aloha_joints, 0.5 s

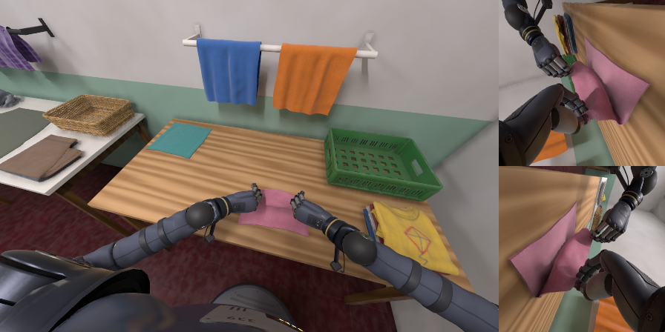R joints 26 55 -65 126 -5 -26 -16, 467 -94 95, 88 7 -47, -6 100 3, 2, tips 16 42 123, 21 59 125, 4 58 125, -13 53 122, -28 56 109. L joints 1 41 -37 128 13 -33 -52, 459 97 94, 89 1 -47, -1 100 -1, 1, tips 16 -42 123, 22 -59 125, 4 -57 125, -12 -53 122, -28 -55 109. Torso joints 699. Base. Head 14 48. Camera 126 19 629, 65 16 -74, 24 -97 0
[0.012, 0.715, -0.648, 2.240, 0.232, -0.573, -0.900, 0.01, 0.016, -0.042, 0.123, 0.022, -0.059, 0.125, 0.004, -0.057, 0.125, -0.012, -0.053, 0.122, -0.028, -0.055, 0.109, 0.449, 0.956, -1.139, 2.197, -0.089, -0.446, -0.286, 0.02, 0.016, 0.042, 0.123, 0.021, 0.059, 0.125, 0.004, 0.058, 0.125, -0.013, 0.053, 0.122, -0.028, 0.056, 0.109, 0.699, 0.000, 0.000, 0.000, 0.243, 0.839]

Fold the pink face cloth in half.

[-0.364, 0.555, -0.517, 2.130, -0.193, -0.107, -1.009, 0.00, 0.017, -0.052, 0.119, 0.021, -0.050, 0.122, 0.004, -0.053, 0.124, -0.012, -0.053, 0.122, -0.028, -0.055, 0.109, -0.227, 0.707, -0.643, 2.101, -0.855, -0.090, -0.194, 0.00, 0.017, 0.052, 0.119, 0.021, 0.050, 0.122, 0.005, 0.054, 0.124, -0.013, 0.054, 0.122, -0.028, 0.055, 0.109, 0.699, 0.000, 0.000, 0.000, 0.240, 0.839]
